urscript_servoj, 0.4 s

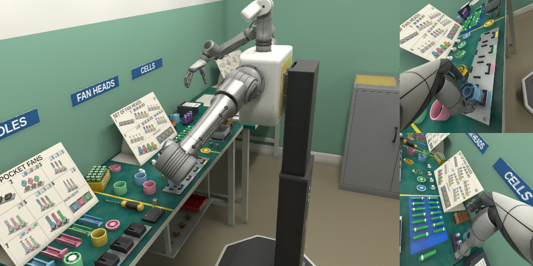R joints 83 96 -113 87 -27 41 105, 571 -499 288, 0 0 -100, 71 71 0, 104, tips 9 -10 133, 25 112 135, 6 113 135, -11 113 131. L joints 20 68 -72 132 15 -38 37, 393 204 43, 0 0 -100, -62 78 0, 31, tips 13 -18 134, 17 -81 136, 7 -48 68, -11 -46 60. Torso joints 820. Base. Camera -268 1404 863, 37 -84 -40, -92 -39 -4
servoj([1.4491, 1.6807, -1.9637, 1.5183, -0.4785, 0.7101, 1.8275]) # right
rq_move(0) # right
set_thumb([0.009, -0.010, 0.133]) # right
set_index([0.025, 0.112, 0.135]) # right
set_middle([0.006, 0.113, 0.135]) # right
set_ring([-0.011, 0.113, 0.131]) # right
servoj([0.3437, 1.1903, -1.2653, 2.3047, 0.2626, -0.6654, 0.6375]) # left
rq_move(179) # left
set_thumb([0.013, -0.018, 0.134]) # left
set_index([0.017, -0.081, 0.136]) # left
set_middle([0.007, -0.048, 0.068]) # left
set_ring([-0.011, -0.046, 0.060]) # left
set_torso([0.820])
set_base([0.000, 0.000, 0.0000])

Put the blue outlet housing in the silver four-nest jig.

set_middle([0.007, 0.113, 0.135]) # right
servoj([0.3399, 1.1732, -1.2837, 2.2672, 0.2302, -0.6439, 0.6565]) # left
rq_move(216) # left
set_thumb([0.015, -0.036, 0.131]) # left
set_index([0.018, -0.063, 0.132]) # left
set_ring([-0.011, -0.046, 0.061]) # left
set_base([0.000, 0.000, 0.0002])
